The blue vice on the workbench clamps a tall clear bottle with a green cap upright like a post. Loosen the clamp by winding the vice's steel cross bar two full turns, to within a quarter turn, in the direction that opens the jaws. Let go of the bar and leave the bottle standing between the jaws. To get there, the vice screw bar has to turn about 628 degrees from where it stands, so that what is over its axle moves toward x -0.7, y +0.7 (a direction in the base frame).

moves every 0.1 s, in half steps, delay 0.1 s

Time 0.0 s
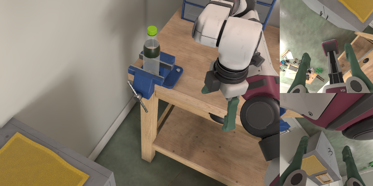C550 R544641353500600500527500404100e559603408 L478643271500600500473500596100e532607253

hold
R485504494497502503500
R463508486489504506500
R436514477482506512500
R414520469474508516500
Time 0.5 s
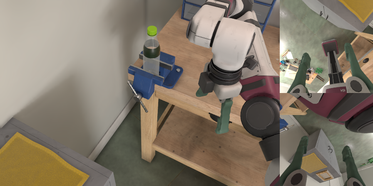C550 R539642351497600495525496403100e558604408 L478643271500600500473500596100e532607253

R404522467470510517500
R401522466470512517500
R401522466470514517500
R404520470470516517500
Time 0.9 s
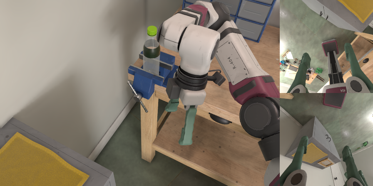C550 R517647344484595474519477405100e547616410 L477644272500600500473500596100e532606253

R405520471470516517500
R404524477470516517500
R402526484470518514500
R404528490470518514500
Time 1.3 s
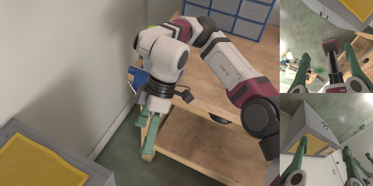C550 R496652339470584456511457410100e541627410 L478643271500600500473500596100e532606253

R407532496471518515500
R410534503471520515500
R415534506470518517500
R423534513471518518500
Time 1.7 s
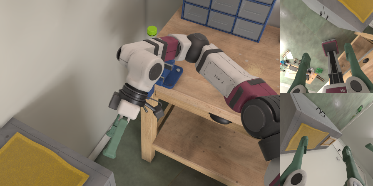C550 R476660339456569443505438421100e538642410 L477644272500600500473500596100e532606253

R431532517472518520500
R441530519473516521500
R449526520473516521500
R459522520475516523500
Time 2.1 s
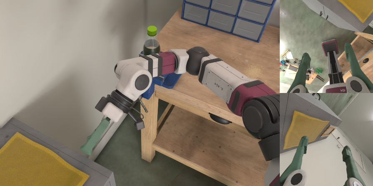C550 R463666342442551437506425434100e541655410 L478643272500600500473500596100e532606253

R470518517476518522500
R477516516477520519500
R483516517477522519500
R487514516477524519500
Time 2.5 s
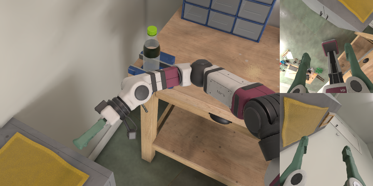C550 R455671346425526439511415449100e547667408 L478643272500600500473500596100e532606253

R493514516477524516500
R495514519477524513500
R498512522477524513500
R500512523477526513500
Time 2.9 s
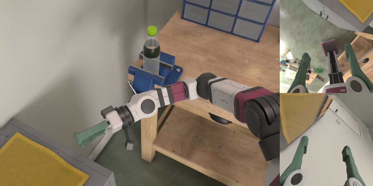C550 R453674351413507451514408463100e553678404 L478643272500600500473500596100e532606253

R504512525479528512500
R506510526480526511500
R507510528479526509500
R509512531478528508500
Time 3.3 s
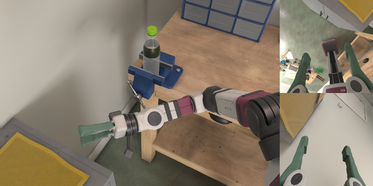C550 R454677356405492470516404475100e559688398 L478643272500600500473500596100e532606253

R512512534479530509500
R515510534479530509500
R518512535481528508500
R518512535481528508500
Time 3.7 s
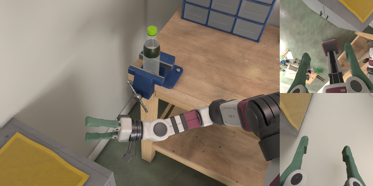C550 R457679363402483491518403486100e565697391 L478643272500600500473500596100e532606253

R520512535481530508500
R523514538481530508460
R524514537481530508460
R527516537481530508460
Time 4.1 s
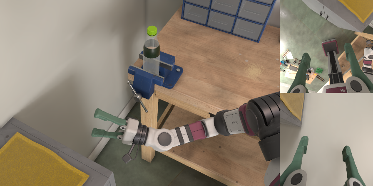C550 R461682371404478516522402497100e569702383 L478643272500600500473500596100e532606253

R529516536481530508500
R530518535481530508460
R533518535481530508460
R535518534482530509460
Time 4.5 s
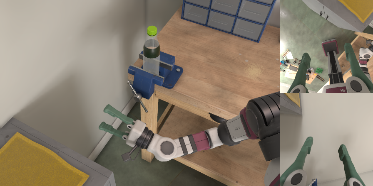C550 R468686379412477541528404506077e572706376 L478643272500600500473500596100e532606253

R536520532483530508460
R538522531483532508460
R539522530483532508460
R541522529485532510460
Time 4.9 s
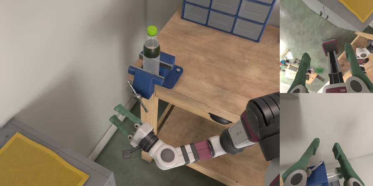C550 R477691388428479566537408511036e574708369 L478643272500600500473500596100e532606253

R541524526485532510500
R542524523485532510500
R542524523486534508500
R543524522489534509500
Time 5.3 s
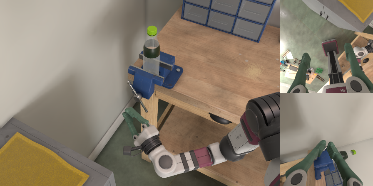C550 R487696393447483583547412512001e573710364 L478643272500600500473500596100e532606253

R543524519489534509500
R542522517489534509500
R543520515492534509500
R541518513493534511500
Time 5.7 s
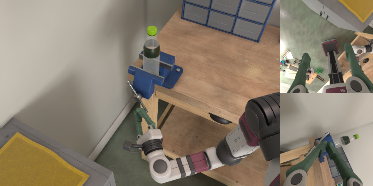C550 R496702398472487595555417505000e570710360 L478643272500600500473500596100e532606253

R538516513495534509500
R534512511496532508500
R529510507497528505500
R519506505498520504500
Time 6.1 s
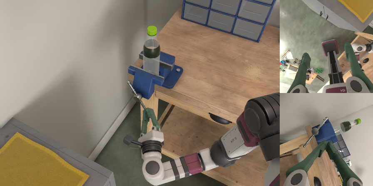C550 R504705400494489599560420495000e565710359 L478643271500600500473500596100e532606253

R512502503500512503500
hold
R500500500500502500500
R500500500
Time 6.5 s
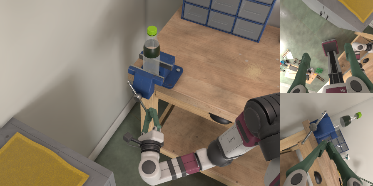C550 R507706401505490599561422489000e562710359 L478643272500600500473500596100e532606253

hold
R503500510
R504502525
R506510539
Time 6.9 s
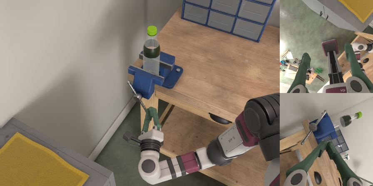C550 R507706402505490599561421489000e562710360 L478644271500600500473500596100e532606253

R509518552497500500500
R510526554
R509532549
R503542536
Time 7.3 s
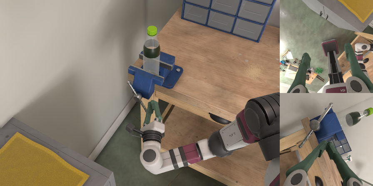C550 R509710413505490599561421489000e564708367 L478643272500600500473500596100e532606253

R492552519497500500500
R474554513
R460554517
R450544524497498500500
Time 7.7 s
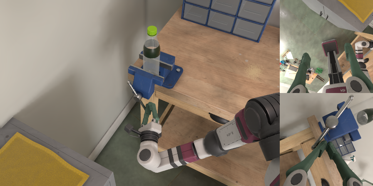C550 R506721418506490599561421489000e560708367 L478643271500600500473500596100e532606253

R438536532 Le497506497
R434516535497496500500
R434496535
R437476530
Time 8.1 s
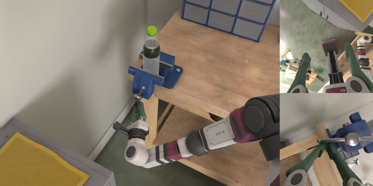C550 R493726425504491599561421490000e544703365 L478643272500600500473500596100e532607253

R443460525499496498500
R454446519500496500500
R462430513
R478422505502498499500
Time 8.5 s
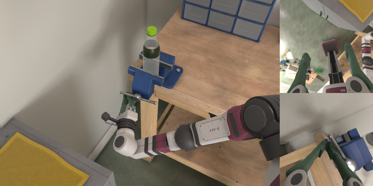C550 R483717431503492600562422491000e535697367 L478643272500600500473500596100e532607253

R503422497
R525426490504500499500
R542428482506502501500 L507496499
R560444475503504500500
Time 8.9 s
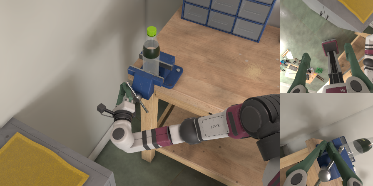C550 R483702429502490600561421491000e540698373 L477644271501600500472500596100e532606253

R569460470
R572482468 L506498501
R572502468502504499500
R567516469 Le503494503
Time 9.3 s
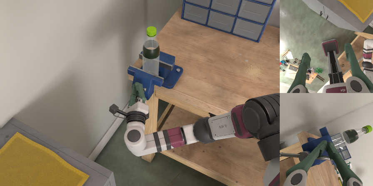C550 R496697422503490599561421490000e552702376 L477644272500600500473500596100e532606253

R563534470500502500500
R554552475
R541568480497502500500 L504496499
R518576491 L501498502e496508495
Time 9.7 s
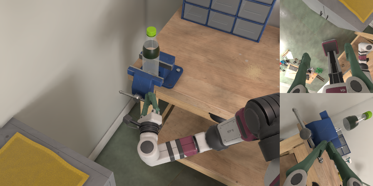C550 R506703417505489599561422489000e562706372 L478644271500600500473500596100e532606253

R498578501496500498500
R480574511 L497502503
R463566517 L498502501
R452556523496498498500
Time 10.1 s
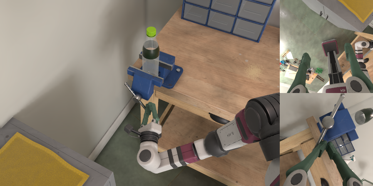C550 R506720417506491599561422489000e560708367 L478643271500600500473500596100e532607253

R441538529
R437516533
R432498534499498498500 L497502500
R435480531499496498500
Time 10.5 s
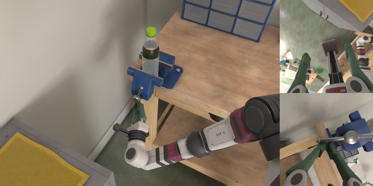C550 R495727423505491600561421490000e545703364 L478643272500600500473500596100e531608253

R440466528
R449450520500496500500
R458432515
R475424507503498500500 L497500500
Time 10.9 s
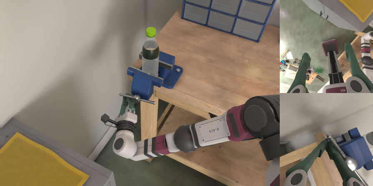C550 R483718429503492600561421492000e534697365 L478643272500600500473500596100e531608252

R497422500
R521426491
R539426484504502499500
R555440479 Le505488506
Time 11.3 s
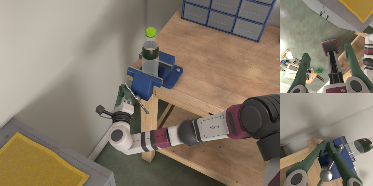C550 R482703428502491600561421491000e539698372 L477644271500600500473500596100e532607252

R566458473503502500500
R572478468501504502500
R573498467500504500500
R569512468
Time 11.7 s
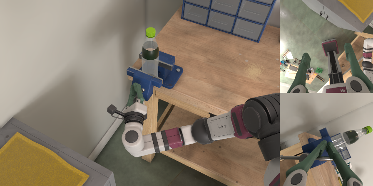C550 R494697421504491599561421490000e550701375 L477644272500600500473500596100e532606253

R565530469500502500500
R557546472500504500500
R546564478
R527568486 Le497510497
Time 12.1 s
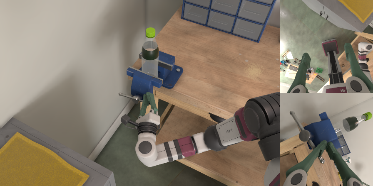C550 R506704415505490599561422489000e561706371 L478644271500600500473500596100e532606253

R507564497496500498500
R497552503
R493538503
R494522502
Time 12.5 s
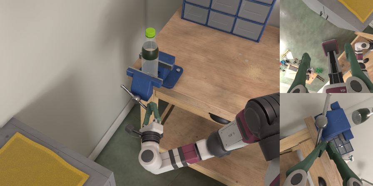C550 R507716414505491599561421490000e563708367 L478643272500600500473500596100e532607253

R500510500
hold
hold
R500500497
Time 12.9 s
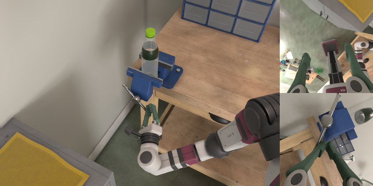C550 R507718414505491599561421490000e561708366 L478643271500600500473500596100e532607253

R497500487
R493500475500500500540
R489500460500500500540
R487502449500500500540
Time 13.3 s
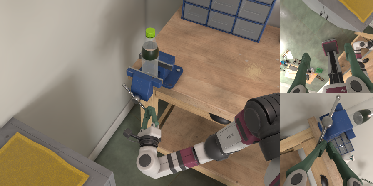C550 R506718411505492600561421490000e560708364 L478643271500600500473500596100e532607253

R486502444500500500540
R483502444500500500540
R486502454500500500540
R491502466500500500540
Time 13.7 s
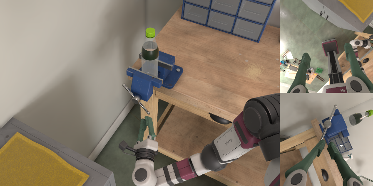C550 R502719398505492600561421490013e556709355 L478643271500600500473500596100e532606253

R496500483500500500540
R499500496500500500540
R500498500500500500540
R500498500500500500540
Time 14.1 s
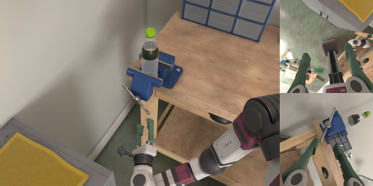C550 R501719395505492600561421490044e555709352 L478643271500600500473500596100e532606253

R500500500500500500540
R500500500500500500538
hold
hold
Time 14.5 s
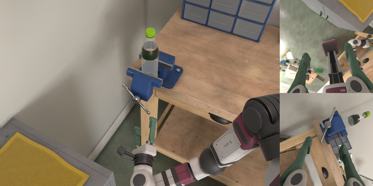C550 R501719395505492600561421490085e555709352 L478643271500600500473500596100e532606253

hold
hold
hold
hold
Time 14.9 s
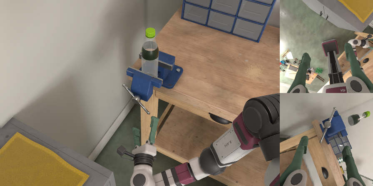C550 R501719395505492600561421490100e555709352 L478643272500600500473500596100e532606253

hold
hold
hold
hold
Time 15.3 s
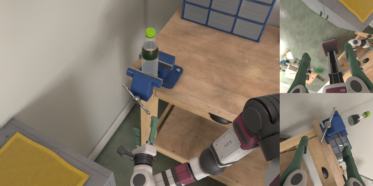C550 R501719395505492600561421490100e555709352 L478643271500600500473500596100e532606253

hold
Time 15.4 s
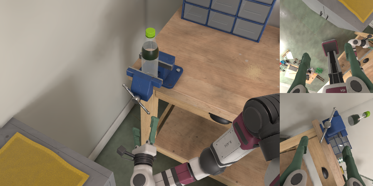C550 R501719395505492600561421490100e555709352 L478643271500600500473500596100e532606253

R500500500
hold
hold
hold
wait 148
done
